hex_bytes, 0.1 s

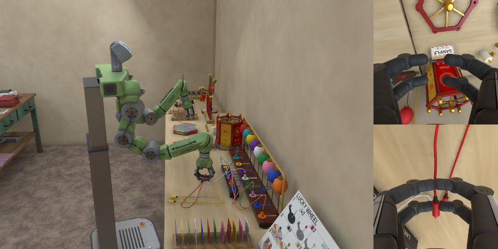R 97 973 1716, 0 100 1, -97 0 24, 0, tips 18 -7 130, 18 5 130, -18 10 128, -18 -11 128. L 30 786 2286, 27 96 12, 2 -13 99, 21, tips 19 18 131, 18 -18 131, -18 -19 131, -18 19 131. Base. Camera 1019, 0 34 94, 100 0 0

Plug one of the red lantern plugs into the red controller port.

7FF7DC75683083F800FFF800800800800800800800800800800800800800800800800800800D64800800800800800800800800800800800800800800800
